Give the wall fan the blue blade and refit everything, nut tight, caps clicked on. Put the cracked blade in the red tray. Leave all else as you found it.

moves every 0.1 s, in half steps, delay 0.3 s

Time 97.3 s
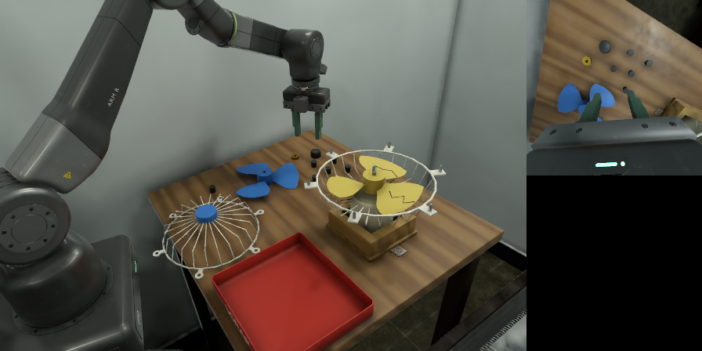C534 R522615459500600500588500453048e455510416

R544460391499500498503
R544460391
R545464388
R545468388
R544472391498500501504
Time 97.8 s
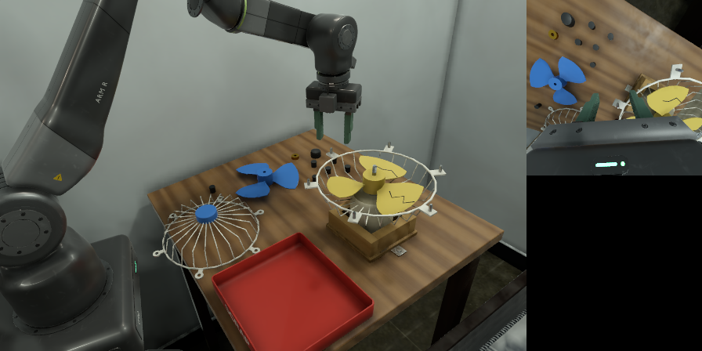C534 R533605433500600501588500453055e458501399

R540486403
R534506419
R519536452
R505554482
R498550497
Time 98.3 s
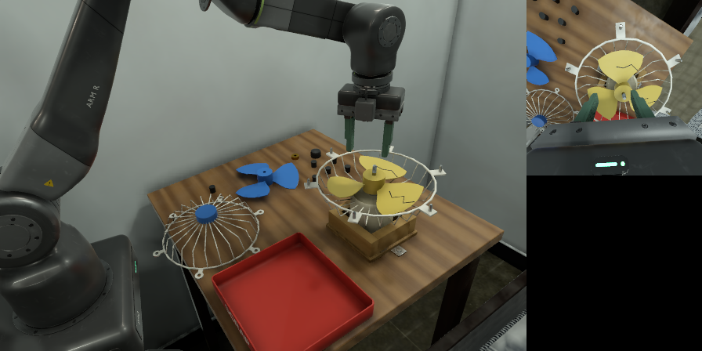C534 R544601405500600500588500453059e464500386

R497534499
R497516499
R497504499500502500460
R498498501500502500460
R498498501500500500460
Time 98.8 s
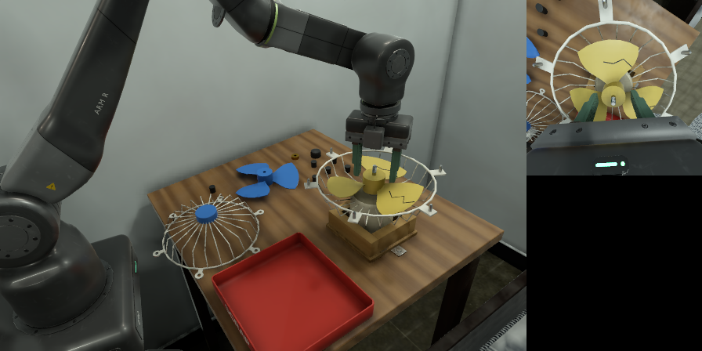C534 R545612403500600500588500453059e468504387

R499498498500498500460
R499498498502500499490
R499498498502500499490
R499498498500500500490
hold
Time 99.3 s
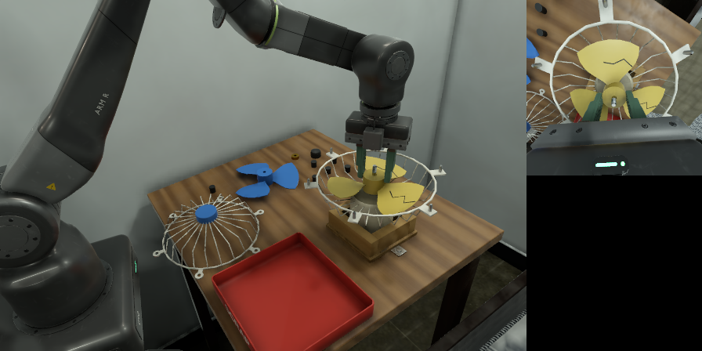C534 R545612403500600500588500452041e468504387

hold
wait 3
R499470498
R499442498
R499424498
R495420496
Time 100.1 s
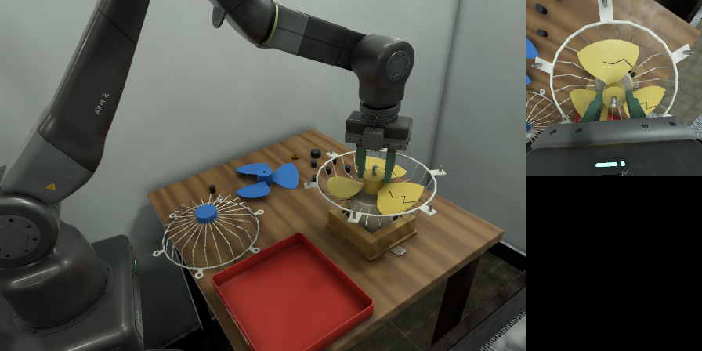C534 R545610403499600500588501452041e467503386

R474430478
R450446456
R429466436
R415480426
R409490421
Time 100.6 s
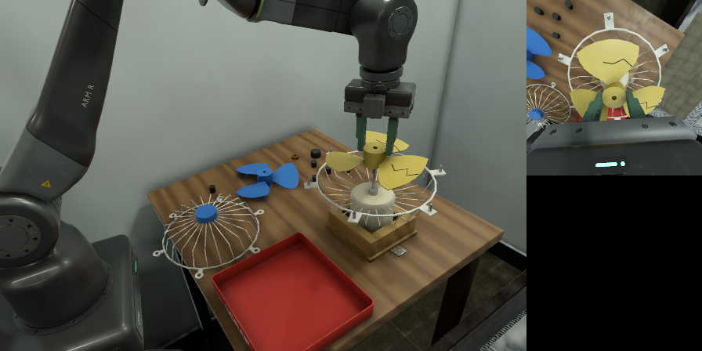C534 R541593400500600500588500452041e457493381

R408498419
R409510421
R411522424
R419544428
R427564438
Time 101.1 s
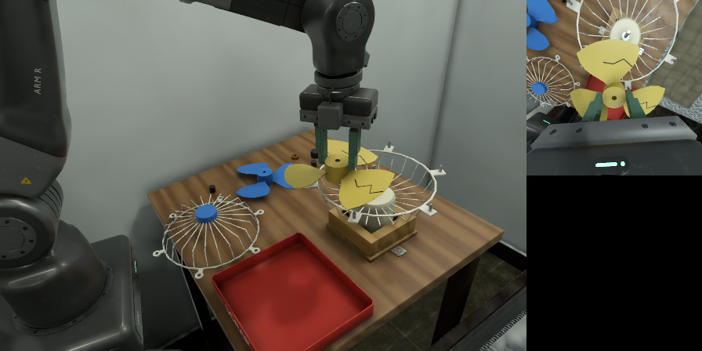C534 R516590377500600501588500452041e439481369

R443586451
R457600463
R473606477
R484602486
R491582494
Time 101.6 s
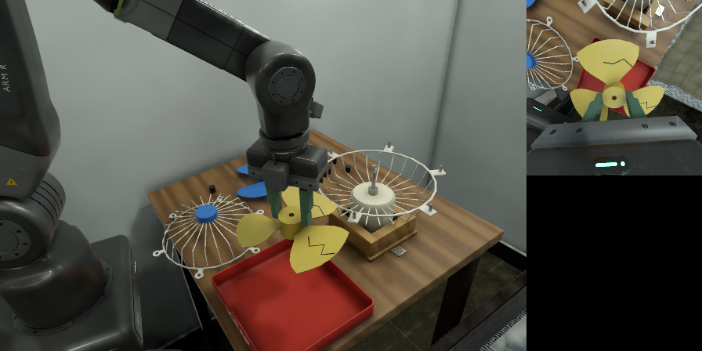C534 R498610362500600500588500452041e439480365

R494556499
R497526499
hold
hold
hold
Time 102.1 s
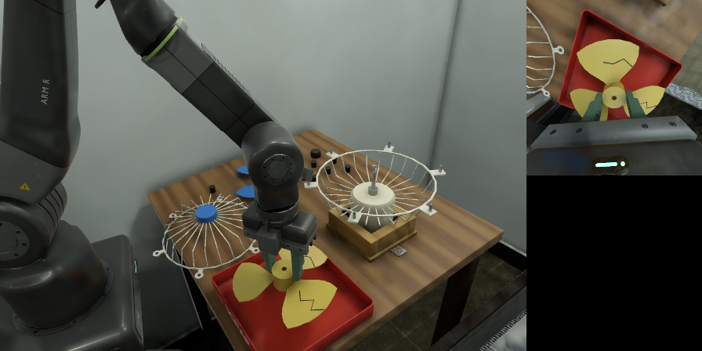C534 R496629360500600500588500452041e454488368

hold
hold
R498498501
R498498504
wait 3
R499518498
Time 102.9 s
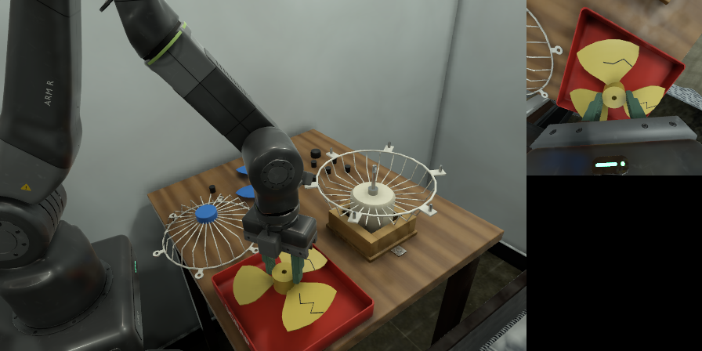C534 R496629360500600500588500452041e454488368

R499536498
R498544501
R498540501
R497530499
R497518499
hold
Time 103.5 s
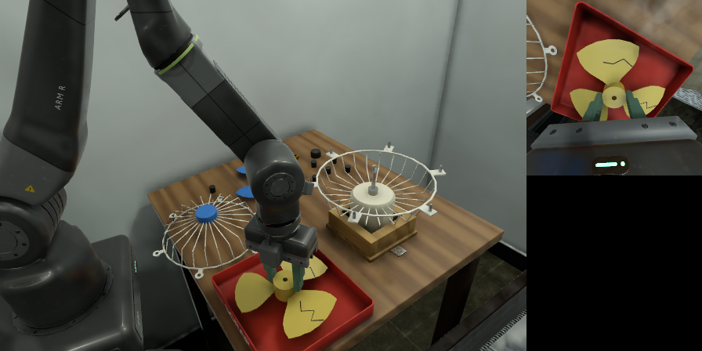C534 R496637360500600500588500452041e462494370

hold
R500500500500500500518
hold
hold
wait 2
R497500499
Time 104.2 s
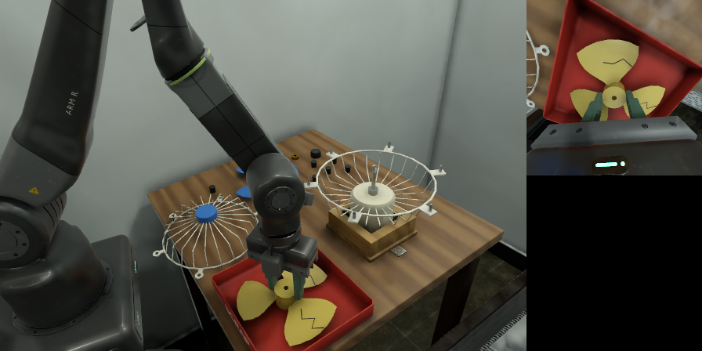C534 R496640360500600500588500452041e464495370

hold
hold
hold
R499466503
R498434511
R493420540
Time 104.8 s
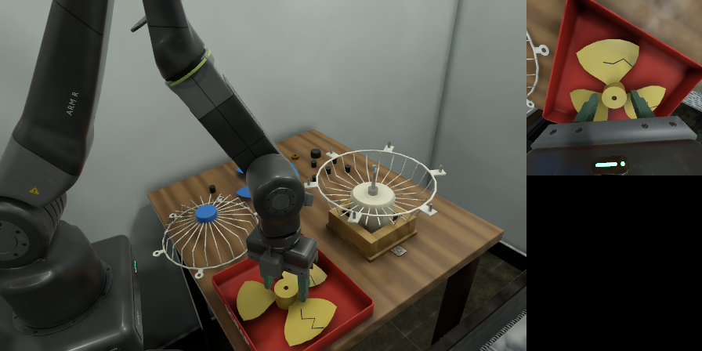C534 R496641360500600500588500452059e464496370

R489422576
R488440605
R485466618
R487488625
R486498627
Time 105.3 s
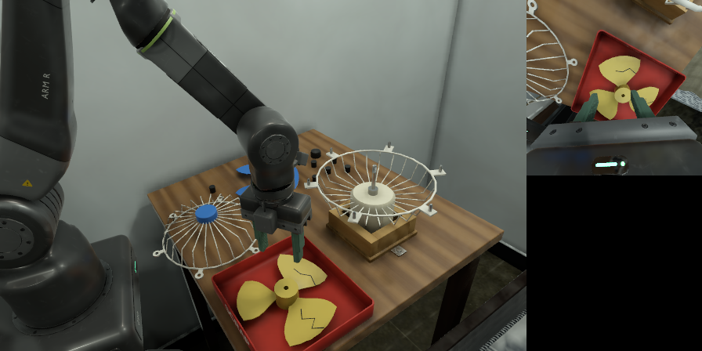C534 R494622375500600500588500452059e446485374

R487504629
R485508628
R485510628
R486510627502500499500
R486512627
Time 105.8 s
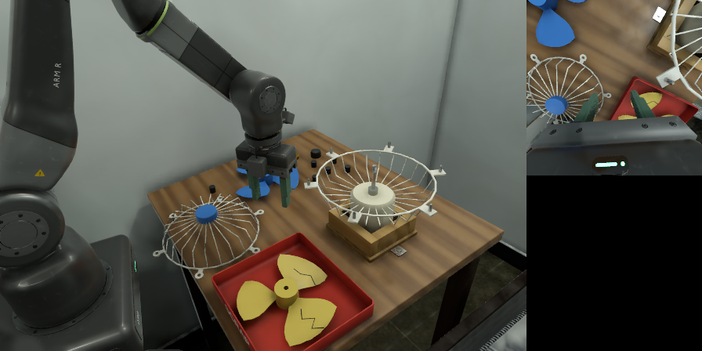C534 R491621414500600499588500452059e441487391

R486514627
R485518626
R487526620
R490538599
R493548571
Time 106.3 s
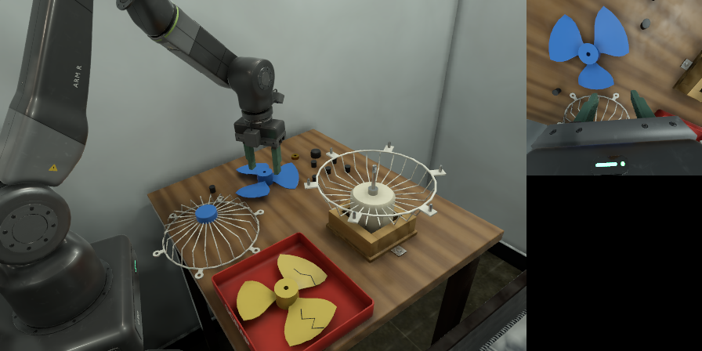C534 R487625445500600499588499452059e439495409

R497542535
R498530508
R499514498
hold
hold
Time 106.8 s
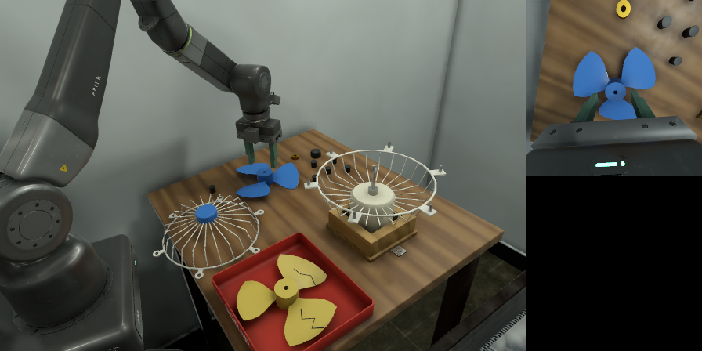C534 R486635462500600500588500452059e441506422

hold
hold
hold
R500498496
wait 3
R502512496
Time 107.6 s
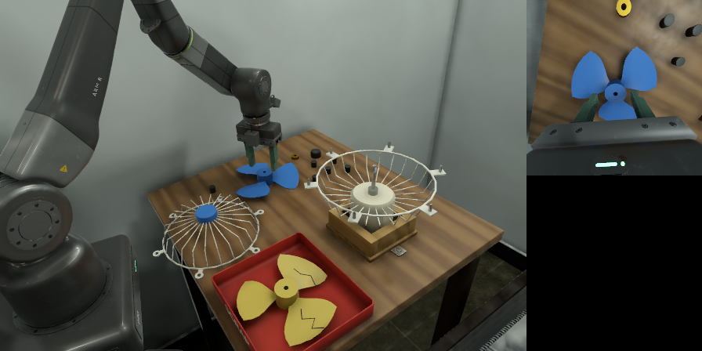C534 R486636461500600500588500452059e441506422

R503526493
R501526494
R500516496
hold
R499500498
R499498498500500500460
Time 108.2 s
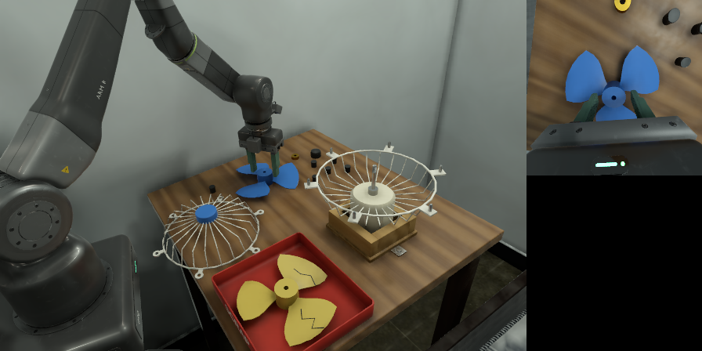C534 R486641461500600500588500452059e443509424

R499498498500500500460
R499498498500500500460
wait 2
R499498498500500500460
R499498498500500500490
R499498498500500500490
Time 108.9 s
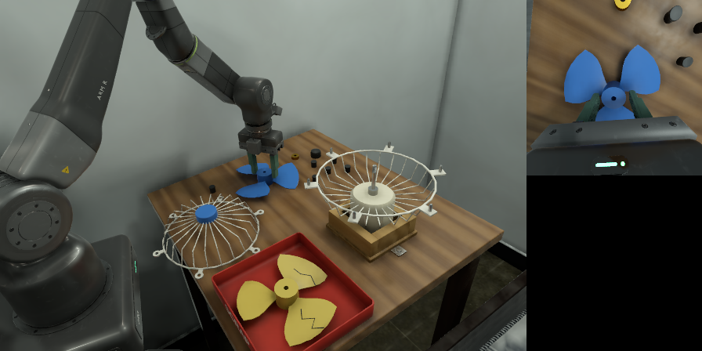C534 R486641461500600500588500452043e443509424

R499498498500500500490
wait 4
R501470497
R502436496
R507406488
R514390481
R527384471
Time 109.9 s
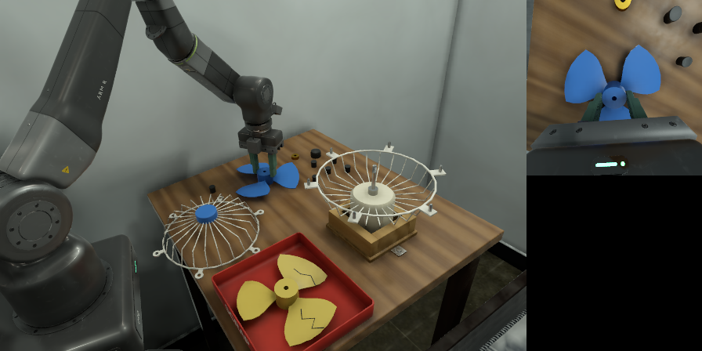C534 R487635461500600500588500452043e441505421

R539390461
R552404448
R562418437
R571436426
R577450420
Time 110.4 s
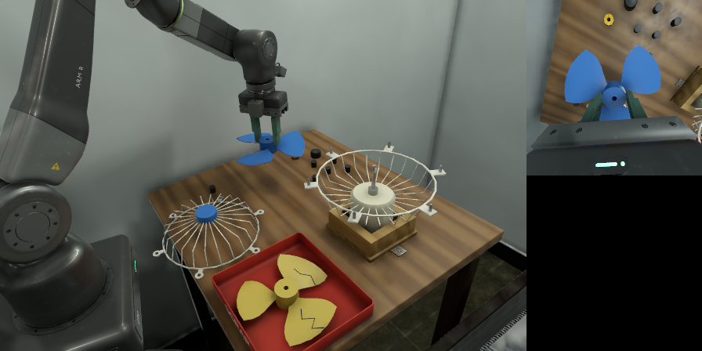C534 R494608454500600500588500452043e437492405

R582462417
R584470416
R585476415
R584480413
R584484413
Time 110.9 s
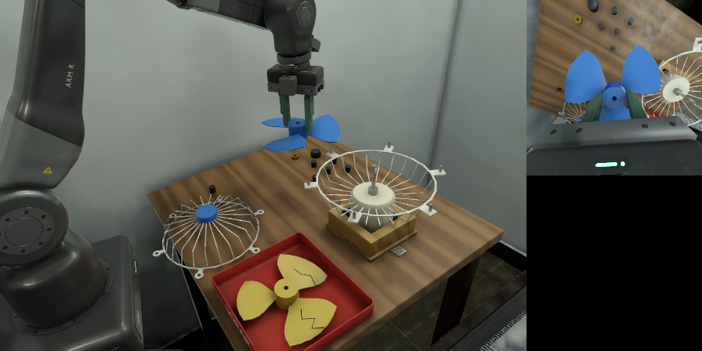C534 R515594433500600500588500452043e445490393

R584488416
R575502424
R562516437
R536528463
R511532488
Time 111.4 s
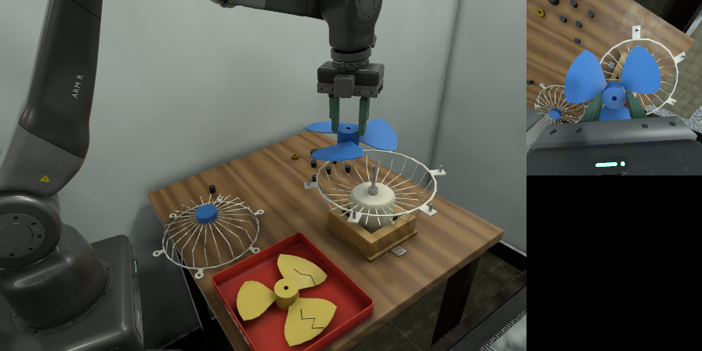C534 R538590410500600500588500452043e458495385

R499520498
R497506499
hold
hold
hold
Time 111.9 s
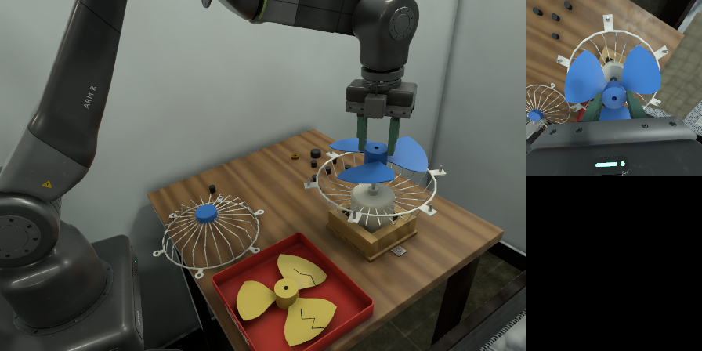C534 R545596403500600500588500452043e463498385

hold
hold
R497498502
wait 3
R499506498
R499516498
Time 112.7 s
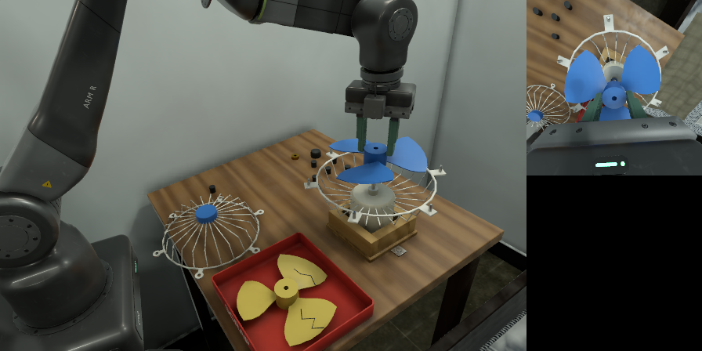C534 R545596403500600500588500452043e463498385

R499520498
R497518499
R497518499
R497516499
R497508499
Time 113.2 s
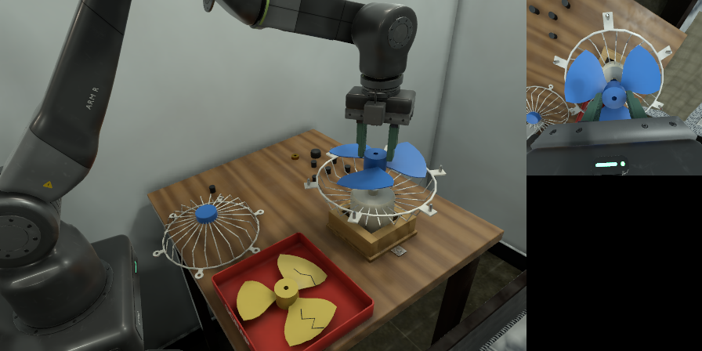C534 R545600403500600500588500452043e464500385

hold
R499498498
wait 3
R497522499
R497542499
R497542499
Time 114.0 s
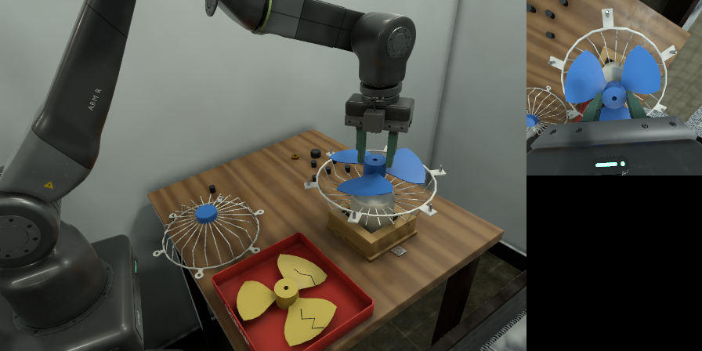C534 R545603403500600500588500452043e465500386

R499528498
R497514499
hold
hold
R499498498502500499516
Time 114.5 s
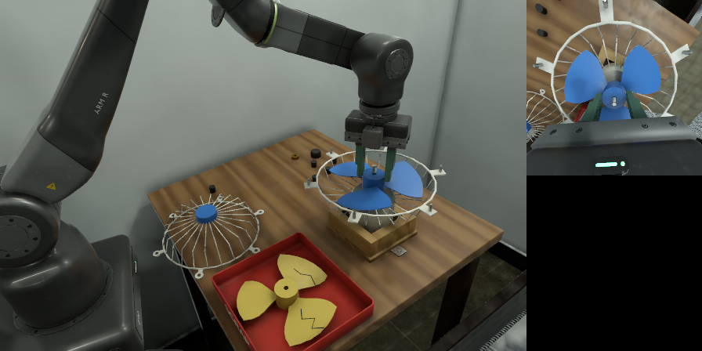C534 R545612403500600500588500452043e468504387

hold
R497500499500500500500
hold
R499498498
hold
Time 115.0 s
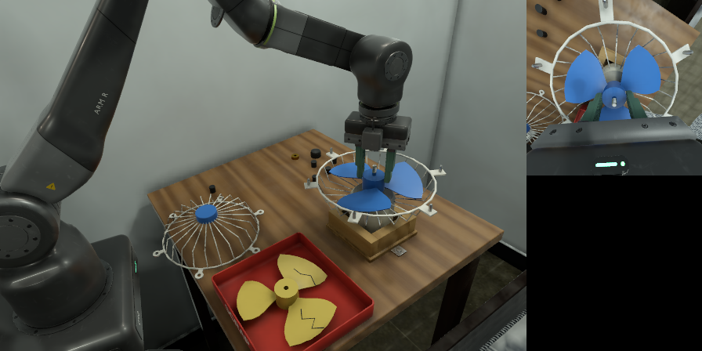C534 R545612403500600500588500452059e468503387

hold
hold
R497472499
R497446502
R493440514
R485454533500500500497
